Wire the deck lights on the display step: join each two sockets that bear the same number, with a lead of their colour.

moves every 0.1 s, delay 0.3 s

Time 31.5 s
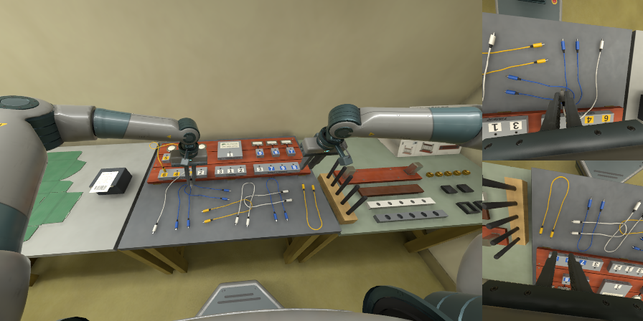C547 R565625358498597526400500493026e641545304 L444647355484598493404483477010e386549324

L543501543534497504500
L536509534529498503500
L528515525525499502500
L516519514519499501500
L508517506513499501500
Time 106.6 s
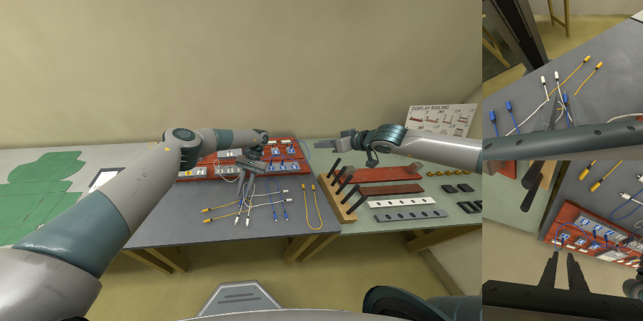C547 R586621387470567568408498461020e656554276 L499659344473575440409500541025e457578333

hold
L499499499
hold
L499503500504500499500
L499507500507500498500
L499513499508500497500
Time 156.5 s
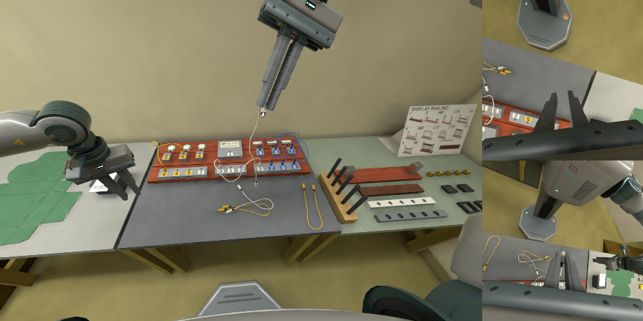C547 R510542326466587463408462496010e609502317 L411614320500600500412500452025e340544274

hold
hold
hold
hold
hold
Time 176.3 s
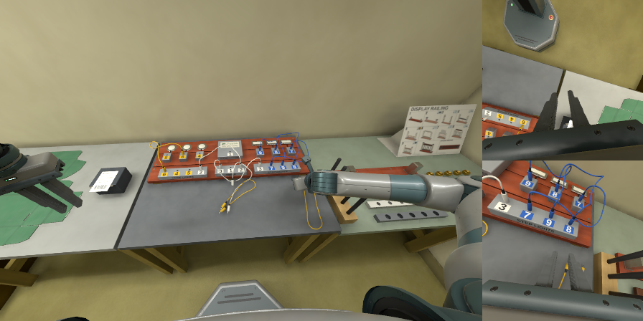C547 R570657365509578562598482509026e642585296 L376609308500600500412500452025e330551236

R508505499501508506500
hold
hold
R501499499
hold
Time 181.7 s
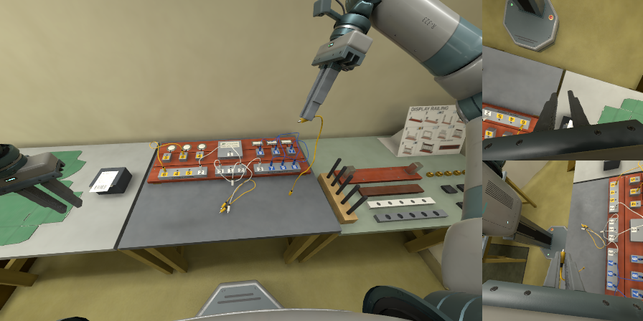C547 R541559343466587463495538593010e625536320 L376609308500600500412500452025e330551236

hold
hold
hold
hold
hold
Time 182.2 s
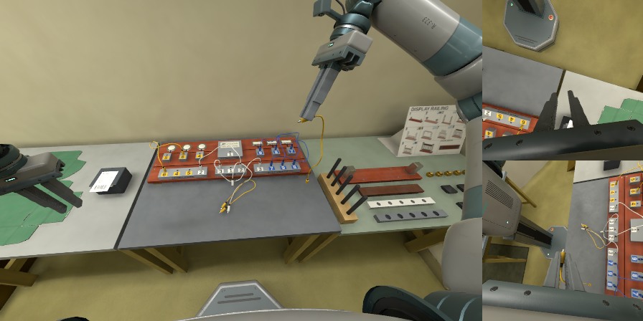C547 R541559343466587463495538593010e625536320 L376609308500600500412500452025e330551236

hold
hold
hold
hold
hold
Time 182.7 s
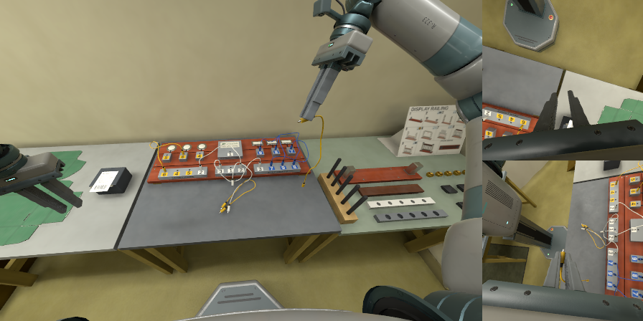C547 R541559343466587463495538593010e625536320 L376609308500600500412500452025e330551236

hold
hold
hold
hold
hold
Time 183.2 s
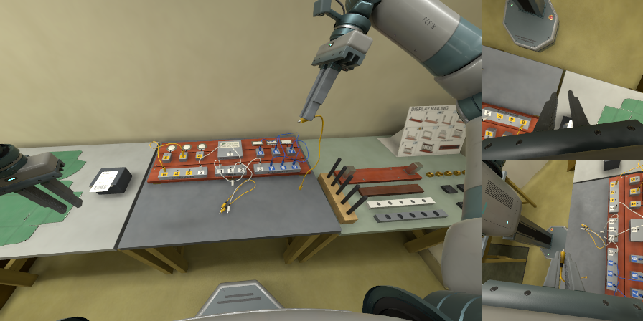C547 R541559343466587463495538593010e625536320 L376609308500600500412500452025e330551236

hold
hold
hold
hold
hold
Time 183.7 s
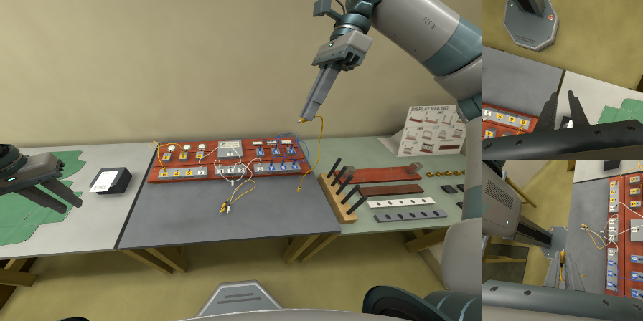C547 R541559343466587463495538593010e625536320 L376609308500600500412500452025e330551236

hold
hold
hold
hold
hold
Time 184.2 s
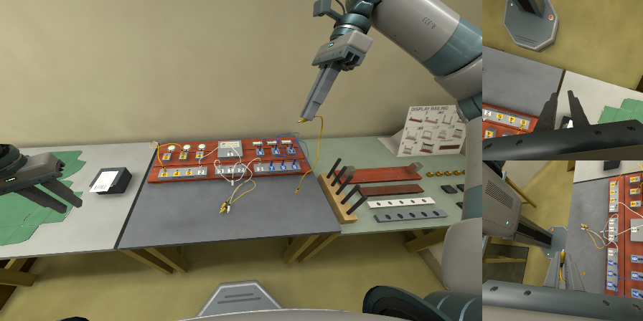C547 R541559343466587463495538593010e625536320 L376609308500600500412500452025e330551236

hold
hold
hold
hold
hold
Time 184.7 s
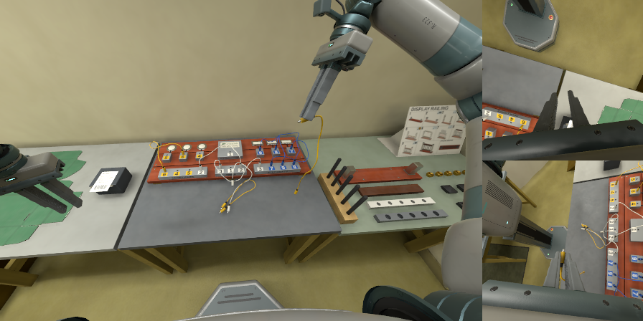C547 R541559343466587463495538593010e625536320 L376609308500600500412500452025e330551236

hold
hold
hold
hold
hold
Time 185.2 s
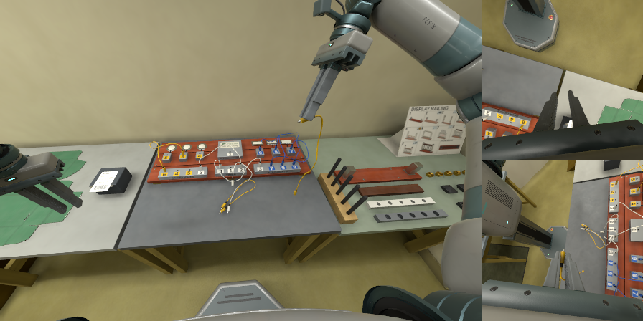C547 R541559343466587463495538593010e625536320 L376609308500600500412500452025e330551236

hold
hold
hold
hold
hold
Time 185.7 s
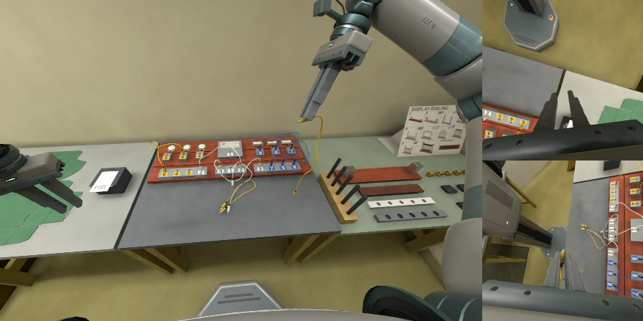C547 R541559343466587463495538593010e625536320 L376609308500600500412500452025e330551236

hold
hold
hold
hold
hold
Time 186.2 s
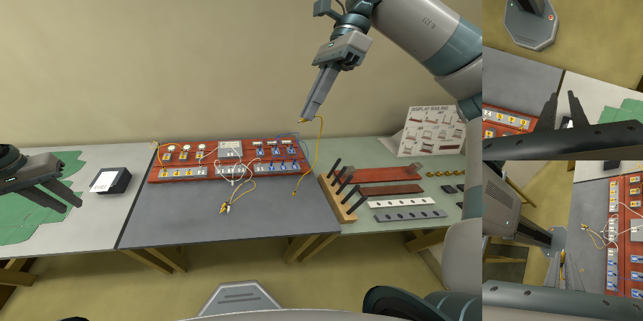C547 R541559343466587463495538593010e625536320 L376609308500600500412500452025e330551236

hold
hold
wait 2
R495500491504497501500
R487501481508494503500
R473504467514490505500
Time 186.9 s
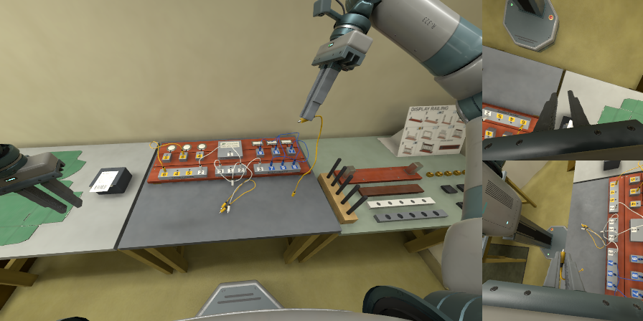C547 R541559343466587463495538593010e625536320 L376609308500600500412500452025e330551236

R462508457518486506500
R451517454522483506500
R446526458524481506500e482499513
R445539473526479505500
R447550490526479504500
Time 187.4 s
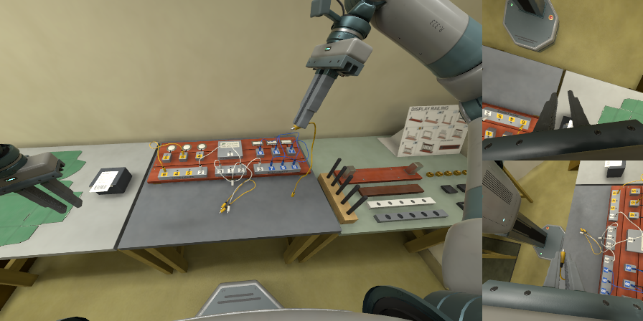C547 R533560334466590472485524596010e625536320 L376609308500600500412500452025e330551236

R450557509526478503500
R453559524526478501500
R453556533527478500500
R451553538528479498500e455524525
R449550539528479496500e449521524
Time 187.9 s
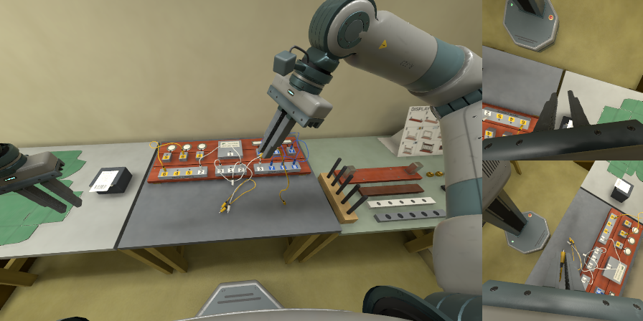C547 R511576326466594496457488589010e615539328 L376609308500600500412500452025e331551237

R447547541528479494500e446522523
R446544541528479493500e441522521
R445543543528480491500e439520518 Le500499502
R444542543527480490500
R443541543527481488500
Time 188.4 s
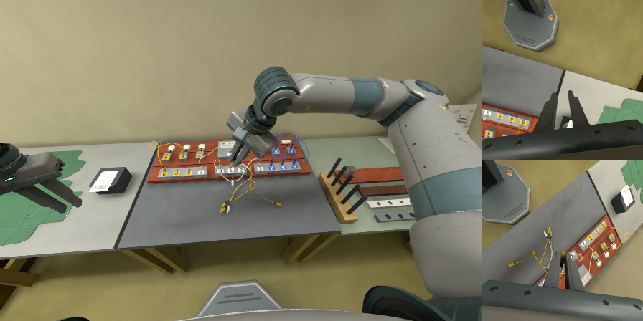C547 R491599341468592521431462562010e595549339 L376609308500600500412500452025e331551236

R443541542527481487500
R444542541527482485500
R445545540526482484500
R446546539526483483500
R449548536525484482500
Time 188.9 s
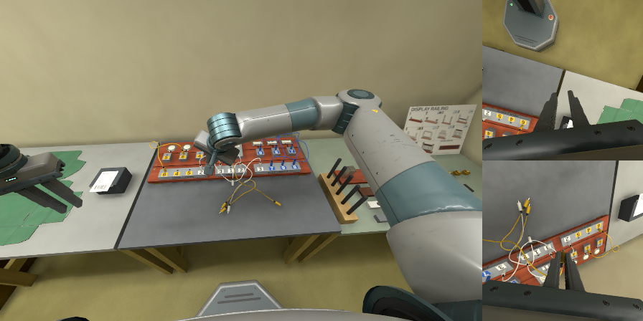C547 R467617359472584546412458523010e569556345 L376609308500600500412500452025e331551236

R453549533524486482500
R460546527521488483500
R468541522518490485500
R477532516514493488500
R485523511510495491500
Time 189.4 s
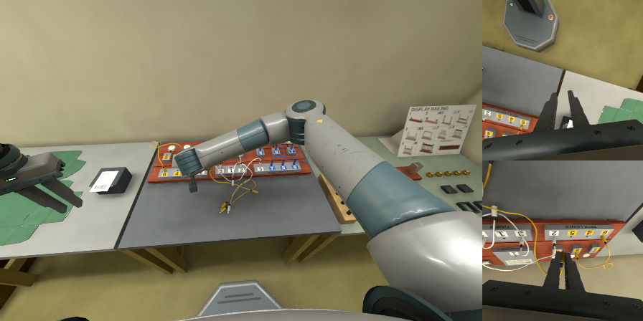C547 R445637375478571567403480489010e540564344 L376609308500600500412500452025e331551236

R493513506
R498506503
hold
hold
hold
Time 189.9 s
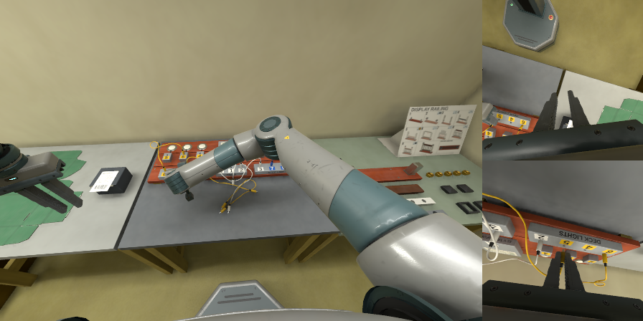C547 R435650382481561577403500477010e524571338 L377609308500600500412500452025e331551236

R501501500
R501504501
R501506501501500500500
R502508500
R502509499
R502511499
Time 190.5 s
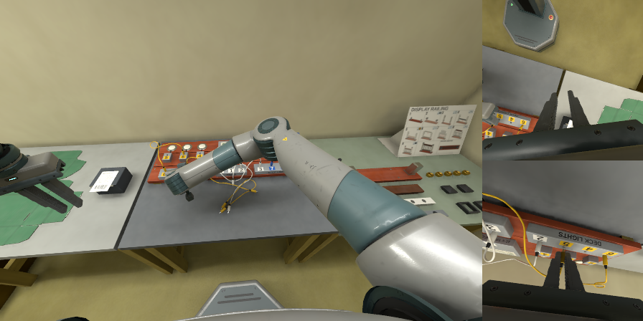C547 R435651383481560578403500477010e523572338 L376609308500600500412500452025e331551236

R502514499
R502516499
R502515499
R502511499
R502507499
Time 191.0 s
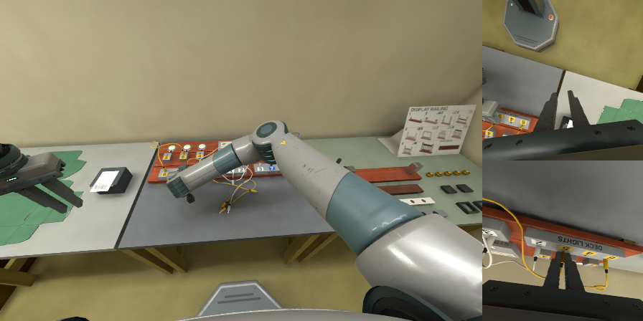C547 R434654383481558579403500477010e522575338 L376609308500600501412500452025e331551237

R502503499
R502500499
R502499499
hold
R502498499499500500500
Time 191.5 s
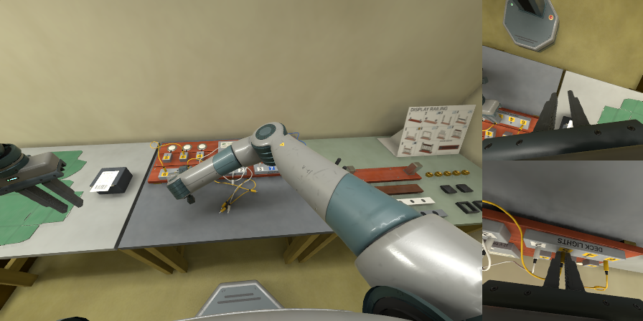C547 R434655384481558579403500477010e522576338 L376609308500600500412500452025e331551237

hold
hold
R502498499500500500516 L512502503499498498500
R502497497 L525506508499496496500
R503493490 L544513515498493494500
